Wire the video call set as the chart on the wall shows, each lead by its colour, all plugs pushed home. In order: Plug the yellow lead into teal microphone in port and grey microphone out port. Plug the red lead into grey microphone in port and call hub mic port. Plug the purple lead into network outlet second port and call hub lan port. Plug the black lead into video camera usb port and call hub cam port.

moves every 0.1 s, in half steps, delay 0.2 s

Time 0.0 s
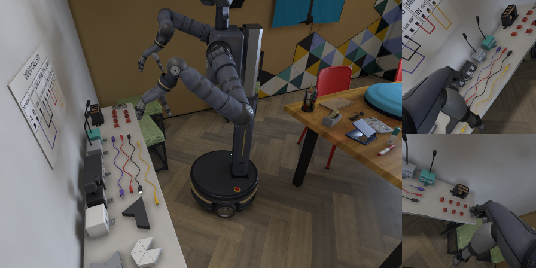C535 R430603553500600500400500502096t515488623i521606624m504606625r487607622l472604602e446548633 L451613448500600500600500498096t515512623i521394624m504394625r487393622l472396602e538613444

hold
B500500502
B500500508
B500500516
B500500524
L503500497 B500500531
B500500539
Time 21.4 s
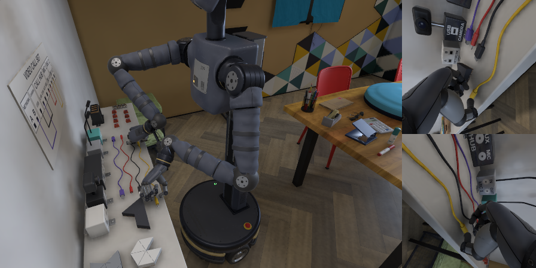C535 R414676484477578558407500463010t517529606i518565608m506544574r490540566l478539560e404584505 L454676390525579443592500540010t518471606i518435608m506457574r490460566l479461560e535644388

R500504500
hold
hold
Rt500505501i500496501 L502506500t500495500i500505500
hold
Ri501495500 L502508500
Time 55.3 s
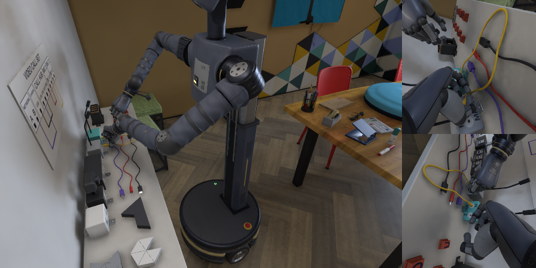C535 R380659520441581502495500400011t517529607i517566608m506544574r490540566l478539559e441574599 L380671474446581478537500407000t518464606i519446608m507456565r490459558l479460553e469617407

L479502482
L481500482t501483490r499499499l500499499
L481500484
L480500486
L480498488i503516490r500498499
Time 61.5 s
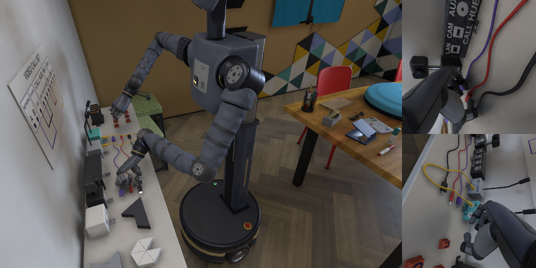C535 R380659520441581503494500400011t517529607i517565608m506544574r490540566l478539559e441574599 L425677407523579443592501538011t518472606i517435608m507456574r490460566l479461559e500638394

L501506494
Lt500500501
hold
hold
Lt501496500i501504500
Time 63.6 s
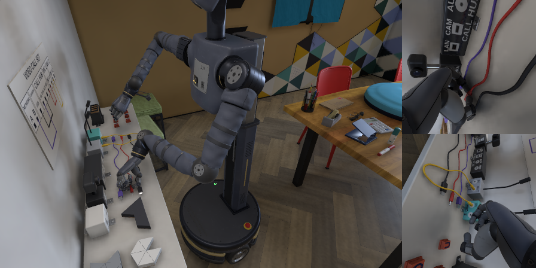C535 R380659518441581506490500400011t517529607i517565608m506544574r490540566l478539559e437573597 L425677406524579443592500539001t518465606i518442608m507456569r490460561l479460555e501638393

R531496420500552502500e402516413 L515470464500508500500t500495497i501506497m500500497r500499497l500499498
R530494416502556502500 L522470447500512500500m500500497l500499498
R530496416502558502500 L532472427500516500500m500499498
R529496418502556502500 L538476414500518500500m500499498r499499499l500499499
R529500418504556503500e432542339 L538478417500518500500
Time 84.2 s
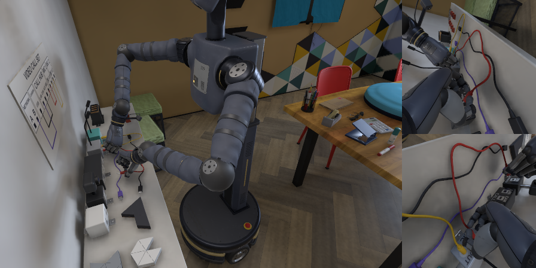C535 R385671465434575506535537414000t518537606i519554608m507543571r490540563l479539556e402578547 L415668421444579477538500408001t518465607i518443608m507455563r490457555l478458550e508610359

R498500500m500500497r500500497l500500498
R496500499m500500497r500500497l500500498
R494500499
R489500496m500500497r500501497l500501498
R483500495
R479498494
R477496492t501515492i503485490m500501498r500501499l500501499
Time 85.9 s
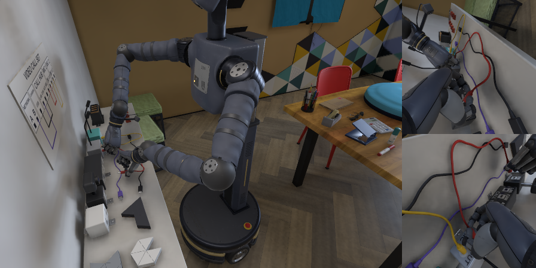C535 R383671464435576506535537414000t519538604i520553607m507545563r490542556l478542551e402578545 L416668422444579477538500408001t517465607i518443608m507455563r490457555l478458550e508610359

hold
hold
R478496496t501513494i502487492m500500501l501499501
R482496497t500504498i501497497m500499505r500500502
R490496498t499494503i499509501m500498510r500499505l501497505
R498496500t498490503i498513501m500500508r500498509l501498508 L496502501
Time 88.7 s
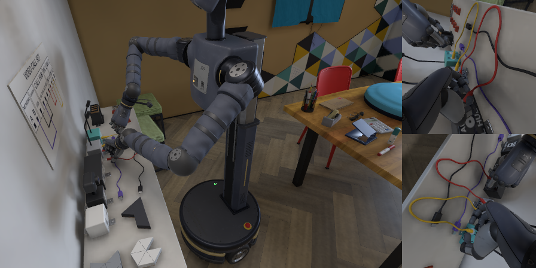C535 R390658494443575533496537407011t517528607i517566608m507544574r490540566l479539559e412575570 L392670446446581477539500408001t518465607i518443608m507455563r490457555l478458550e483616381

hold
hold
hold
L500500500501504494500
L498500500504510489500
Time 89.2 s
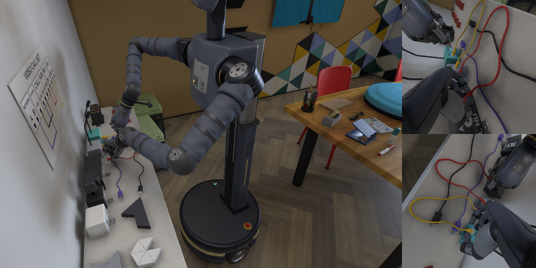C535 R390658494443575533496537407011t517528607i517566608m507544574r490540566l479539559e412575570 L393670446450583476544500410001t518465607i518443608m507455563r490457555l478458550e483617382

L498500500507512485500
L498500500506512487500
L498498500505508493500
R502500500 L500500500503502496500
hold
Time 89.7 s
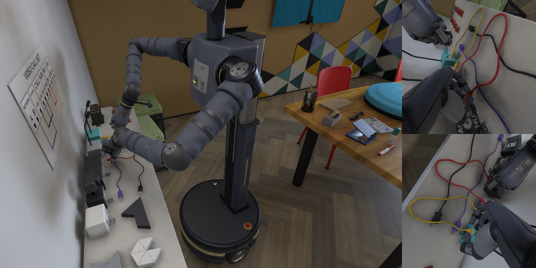C535 R390658494443575533496537407011t517528607i517566608m507544574r490540566l479539559e412575570 L392671446457589484536500407001t518465607i518443608m507455563r490457555l478458550e479610381

hold
L500500498500502500500
L498500498500504500500
L496500497500504498500
L494498497500504498500
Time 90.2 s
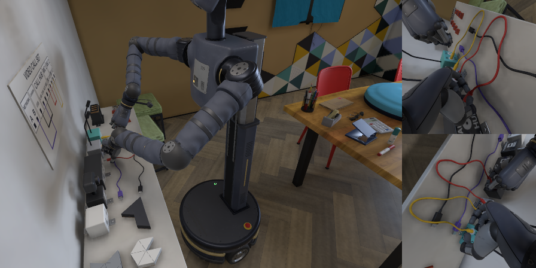C535 R390659494443575533496537407011t517528607i517566608m507544574r490540566l479539559e412575571 L392671446458589485535500406001t518465607i518443608m507455563r490457555l478458550e479610380

L494498497
L494500497
L494500497
hold
hold
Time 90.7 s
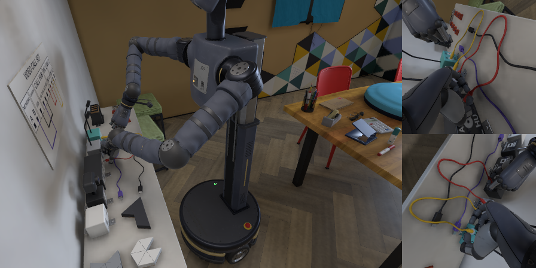C535 R390659494443575533496537407011t517528607i517566608m507544574r490540566l479539559e412575571 L391671445458590486533500406001t518465607i518443608m507455563r490457555l478458550e478609381

L498500498
hold
Lt500493497i501508496
L498500500t500494497i501506497
hold
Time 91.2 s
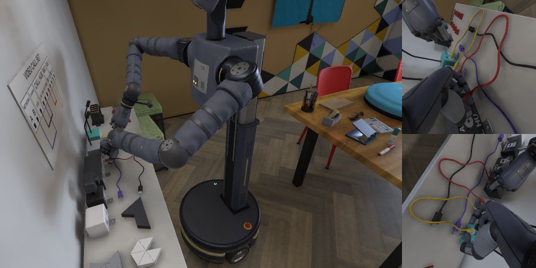C535 R390658494443575533496537407011t517528607i517566608m507544574r490540566l479539559e412575571 L391671445458590486533500406001t518465607i518443608m507455563r490457555l478458550e478609381

Lt501492496i502509495r500500501l501500501
L496500497t501487494i503512493m500500501
L495500495t501485492i503515491
L492500497t502483490i504516490
L492500497t502481488i504518488
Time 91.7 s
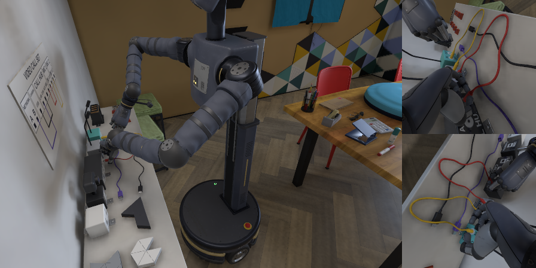C535 R390658494443575533496537407011t517528607i517566608m507544574r490540566l479539559e412575571 L390671445458590486533500406001t518465607i518443608m507455563r490457556l478458551e477609381

L492500497m500500499r500499499
L492498497
L493496495
L493498493
L492500490
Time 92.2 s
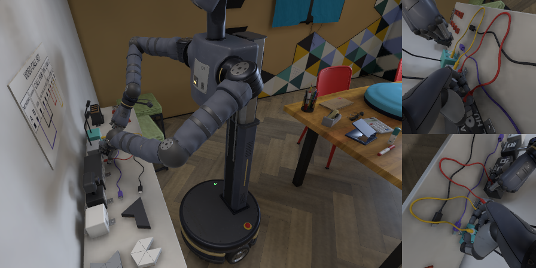C535 R390658494443575533496537407011t517528607i517566608m507544574r490540566l479539559e412575571 L389671445458590486533500405001t518465607i519443608m507455563r490457556l478458551e477609382

L490502490
L491500492
Le496492499
hold
L495500495
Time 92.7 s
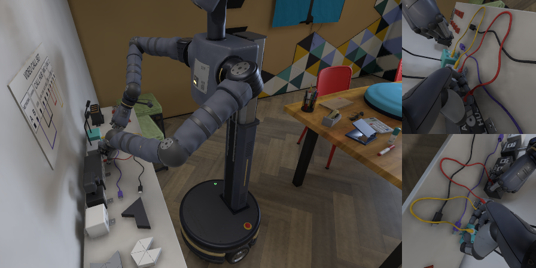C535 R390658494443575533496537407011t517528607i517566608m507544574r490540566l479539559e412575571 L389671444458590486532500405001t519465606i519443608m507455563r490457556l478458551e476608382

hold
hold
L497500495t500489494i502512493
L498500498t500498499i500502499
L500500498t500501500i500499500
L504500499t500503500i500497500
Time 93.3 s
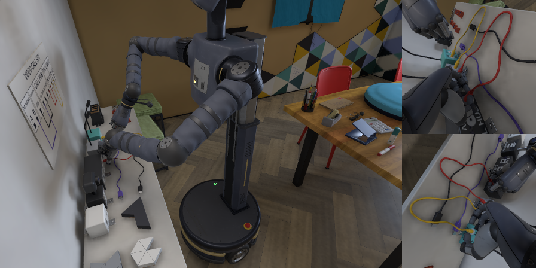C535 R390658494443575533496537407011t517528607i517566608m507544574r490540566l479539559e412575570 L389671444458590486533500405001t519465606i519443608m507455563r490457556l478458551e476608382

L508502499499498504500t500504501i500496500
L512504502496498509500t500504500
L515502507493496515500t500502500i500497500
L517500509492494519500i500499500
L515500507495494517500t499500500i499498500m500501504r500502503l500501501
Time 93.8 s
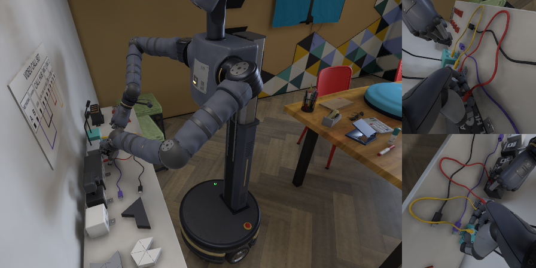C535 R390659494443575533496537407011t517528607i517566608m507544574r490540566l479539559e412575570 L391671444453586482535500406007t519469607i518438608m507455563r490457556l478458551e479610380

L509500504496494511500m500501506r500501503l501503503
L506500503497498506500m499499507r500502506l501502505
Lt499500500m499500506r500501504l500501503
L500500500i500501499m500500505l500500502
Lm500501504r500500502l500500502
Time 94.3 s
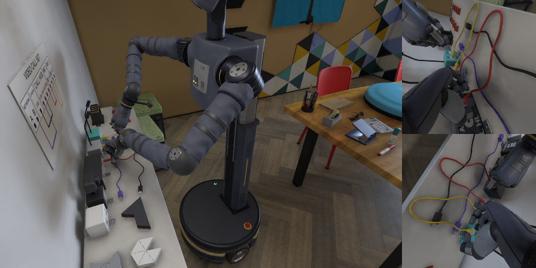C535 R390658494443575533496537407011t517528607i517566608m507544574r490540566l479539559e412575570 L393671445446581478538500407008t518469606i518436608m506456570r490459561l479461556e483616380

Lt500496500i501505500m500500503r500501504l500500504
Lt500495500
Li501505500
Li501505500
Lt500499500i500505500
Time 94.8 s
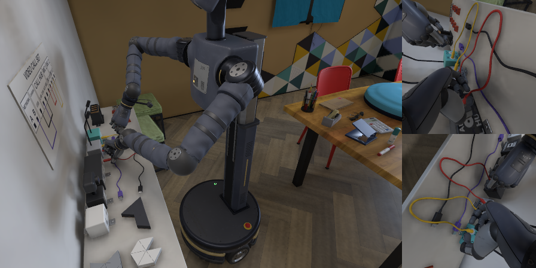C535 R390658494443575533496537407011t517528607i517566608m507544574r490540566l479539559e412575570 L393671445446581478538500407001t518465607i519442608m506456574r491460566l478461560e483615380

Lt500499500i500505500
Lt500498500i500505500
Lt500497500i500500499
Lt500498498i501504497
L498500498t501491494i502511493m500500497r500499498l501500498
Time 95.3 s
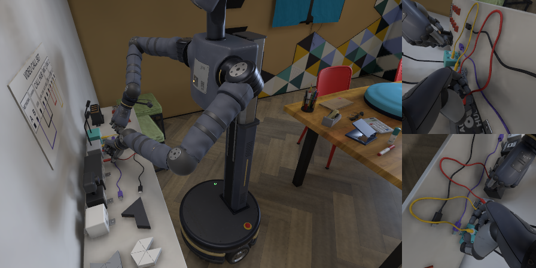C535 R390658494443575533496537407011t517528607i517566608m507544574r490540566l479539559e412575570 L393671446446581478538500407000t518463607i519446609m506456574r491460566l478461560e483615380

Lt502486491i504516490r500500497
L500498500t502484490i503517488m500500497l501500497
L500498500t502486492i502514491m500500497r499500497
Lt502485491i503515490m500500497r499500497l501500497
L496498497t502487492i503514491m500500497r500500497
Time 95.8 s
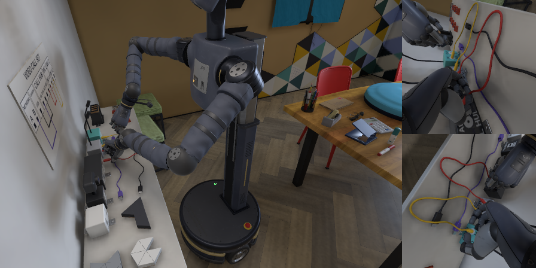C535 R390659494443575533496537407011t517528607i517566608m507544574r490540566l479539559e412575570 L393671446446581478538500407000t518462605i519448608m506456570r490460562l479461557e483615380

L494498497t502485491i503515490m500500497r500500497l500500498
L492496497t502484491i503516489m500500497r500499497l500500498
L489498494m500500497l500500498
L485498491m500500497r500499498l500499498
L481498490r500499498
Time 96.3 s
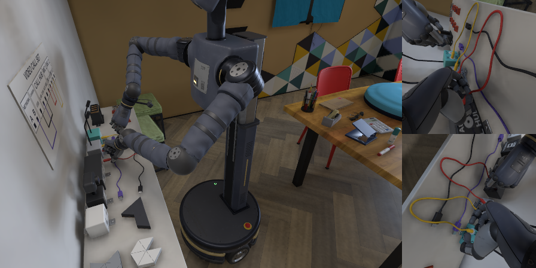C535 R390658494443575533496537407011t517528607i517566608m507544574r490540566l479539559e412575570 L392671445446581478538500407000t518462605i520448608m506456566r490459558l479461553e483615380

L478498488500498502500
L476498485m500499499r500499499l500499499
L477498482
L477498483
L478500486r499499499l500499499
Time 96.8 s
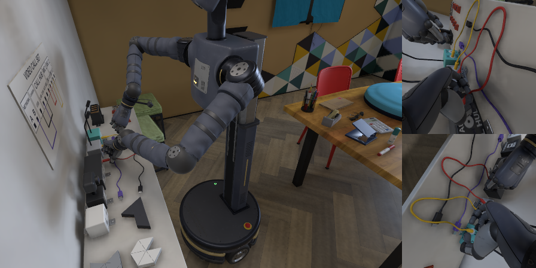C535 R390658494442575533495537407011t517528607i517566608m507544574r490540566l479539559e412575571 L391671445446581478538500407000t519462605i520448607m506455563r490458556l478459551e482615381

L478498488
L478494488
L478492486
L479492484
L481492482
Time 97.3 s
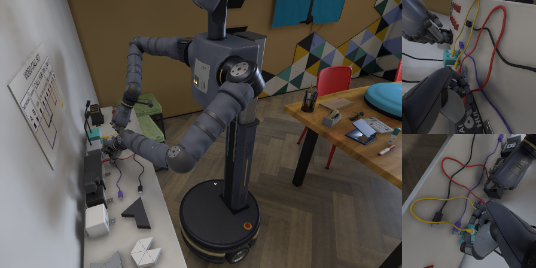C535 R390658494442575533496537407011t517528607i517566608m507544574r490540566l479539559e412575570 L391671445446581478538500407000t519462604i520448607m506455563r490457555l478458551e482615381

L481494480
hold
hold
L483496485t501487494i502512492r500500501l500501501
L486496487t499501501i499497499m500501504r501502503l501502503
L494496491t497516504i497479502m500500506r500502506l501502506
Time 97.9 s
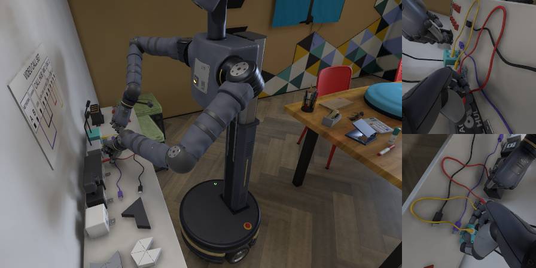C535 R390658494442575533495537407011t517528607i517566608m507544574r490540566l479539559e412575571 L391671445446581478538500407000t519462605i520448607m506455563r490457556l478458551e482615381

L501494496t496521505i496474503m500502508r500502509l501502507
L513484505t497520503i496474502m500500503
L529472509500496500500t499512500i498488500m500500505l500500503
L547458499500482500500t500505499i499497500r500500502e528510481
L560450483500470498500i500502500
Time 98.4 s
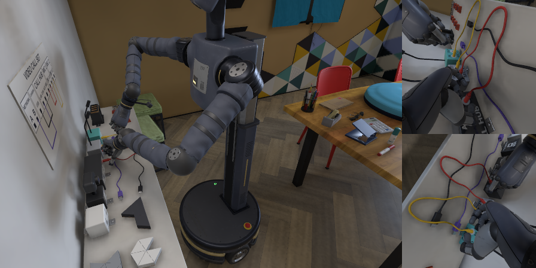C535 R390659494443575533496537407011t517528607i517566608m507544574r490540566l479539559e412575570 L393668445445581477539500408031t515484609i515419609m506456571r490460565l478461559e484616379

L571446468500458500500
L574450461500452500500i500501500
L559462466500458500500
L539474479500470500500
L518488489
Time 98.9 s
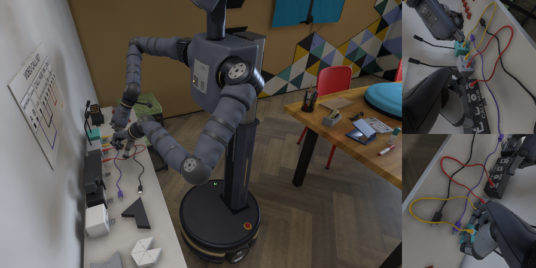C535 R390658494443575533496537407011t517528607i517566608m507544574r490540566l479539559e412575570 L411655437457581460569501427032t515485608i516421609m506456574r490460566l478461559e495621375

L507498497498496500500
hold
hold
L500500500
Lt501502504i499497505
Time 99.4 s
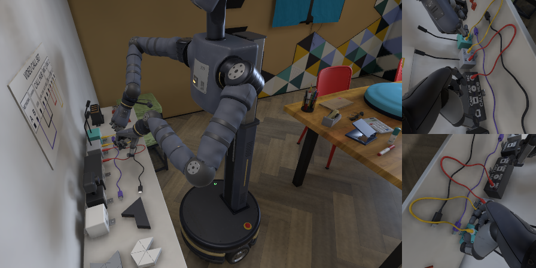C535 R390658494443575533496537407011t517528607i517566608m507544574r490540566l479539559e412575570 L414654436460581457573500432032t515485608i516421609m506456574r490460566l478461559e496622375

Lt503509512i499489513
Lt501517515i499480514
Lt500522510i501481509
Lt498517504i501486502
Lt499509500
Lt499504499
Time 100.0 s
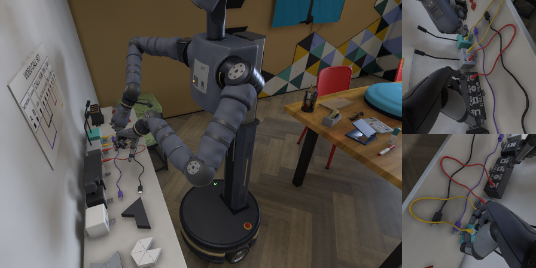C535 R390658494443575533496537407011t517528607i517566608m507544574r490540566l479539559e412575570 L414654436460581457573500432070t516510624i515395624m506456574r490460566l478461559e496622375

hold
hold
Rt500497504i499504506
Rt501487514i498516515
Rt501473517i498531516
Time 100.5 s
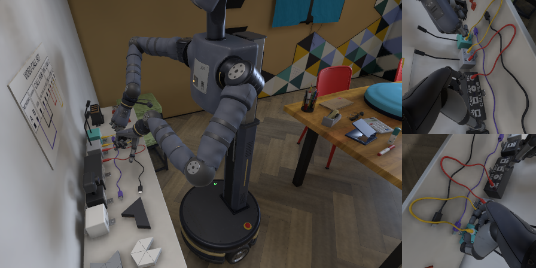C535 R390658494443575533496537407012t517528608i517566610m507544574r490540566l479539559e412575570 L414654436460581457573500432072t515512623i515394624m506456574r490460566l478461559e496622375

Rt499466511i499534508
Rt498472503i500522501
Rt497485499i500509498
Rt498494499
hold
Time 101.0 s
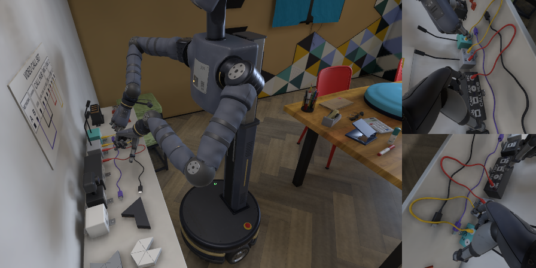C535 R390658494443575533496537407070t516489623i515604624m507544574r490540566l479539559e412575570 L414654436460581457573500432072t515512623i515394624m506456574r490460566l478461559e496622375

hold
hold
Rt500502500i500499500 L501500496500494500500t500496502i500502501
Rt500510501i500491500 L502500490500488500500t500484502i500510502
Rt500513501i500490500 L503502482500480500500t500483502i500511502
Rt500515501 L504504476500472500500t500487500i500513500
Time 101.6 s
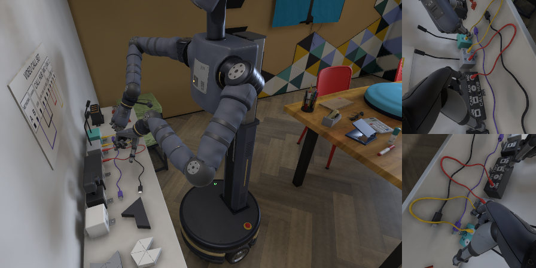C535 R390658494443575533496537407067t515489623i515599626m507544574r490540566l479539559e412575570 L414654435461581456575500434070t515510623i515395624m506456574r490460566l478461559e497623376

Rt500513500i500491499 L505504470500464500500t500491500i500511500
Rt500513500i500489500 L506504467502458500500t500489500i500511500
Rt500513500i500488500 L507506465502456500500t500486500i500513500
Rt500512500i500488500 L505504462500456500500i500512500e490512521
Rt500510500i500488500 L505506462500456498500t500491500i500512500e488508520
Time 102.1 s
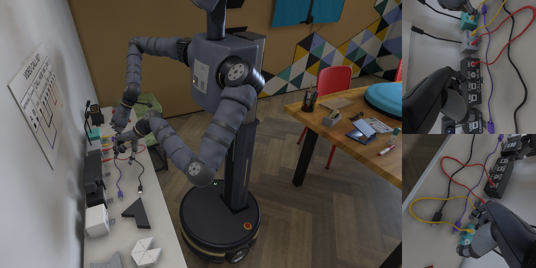C535 R390658494443575533496537407037t515511624i515582625m507544574r490540566l479539559e412575570 L416655427476581447592501461038t515488625i515415626m506456574r490460566l478461559e497628380

Rt500509500i500495500 L505504462500456500500t500492500i500511500e490508521
Rt500507500i500495500 L505506462500456500500t500495499i501507499r500500499l501500500
Rt500502499i500494499 L503508460500456500500t500499500i500503500r500499500
Rt501510497i502484496m500500498r500500498l500500498 L500512457500458500500t500496499i500506499
Rt500503499i500496499m499500500r500500499l500499500 L497516453500458500500t501484496i502516496m500500498r500500498l500500498
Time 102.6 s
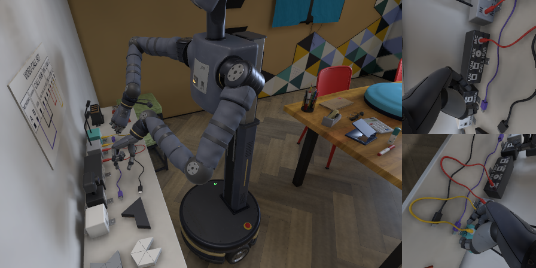C535 R390658494443575533496537407017t515525624i515570626m507544574r490540566l479539559e412575570 L418656416500582443600501501016t515475624i516432625m506456574r490460566l479461559e495630386

Rt501514497i502489497m500500498r500500498l500500499 L492520454500462500500t500496499i500504499m500501500r500501500l500501500
Rt500498501i500503501m500500501r500500501l500500501 L492520458500468500500t500503501i499495501m500500501
Rt501508498i501493498m500500499r500500499l500500499 L492516468500476500500t499508502r500500501
Rt499492503i498510503m500500502r500500501l500500501 L494512479500486500500l500500501
Rt499493502r500500501 L496506489498494500500
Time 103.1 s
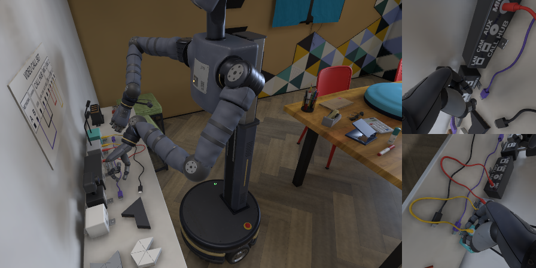C535 R390659494443575533496537407003t516533622i517559623m507543573r490540565l478539559e412575570 L417661405520582447594500535010t515471624i516436625m506456574r490461566l479461559e493632390

Rt499492502
L500498500500500500500
hold
L500502500500502500500i500499500
L500512498500510500500
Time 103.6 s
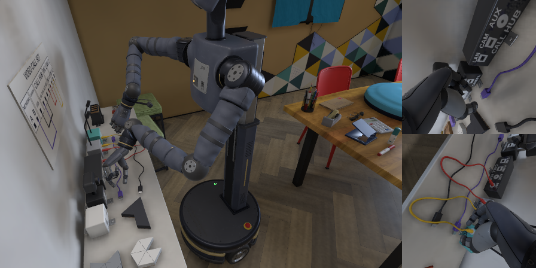C535 R390658494443575533496537407014t515527624i515567626m507544575r490540566l478539559e412575570 L417662403523582447592500540014t515474624i515433625m506456574r490460566l478461560e492632390

L499522496500518500500
L499536494500522500500
L499546494500520500500e524502480
L501544496500512500500
L498532500
